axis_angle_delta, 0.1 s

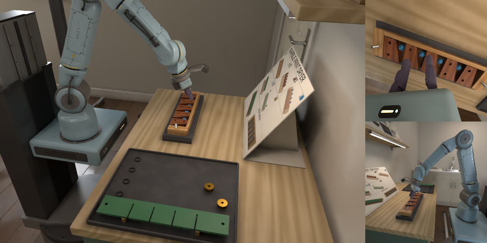R 502 88 92, 35 20 -92, 51 -86 0, 33. Base. Camera 654 -872 575, -16 84 -53, 98 20 2

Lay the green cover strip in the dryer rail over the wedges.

position: 0.2 -3.4 0.5; rotation: -0.08 0.14 0.99 10.4; gripper: 6.8
base: 0.0 0.0 0.0
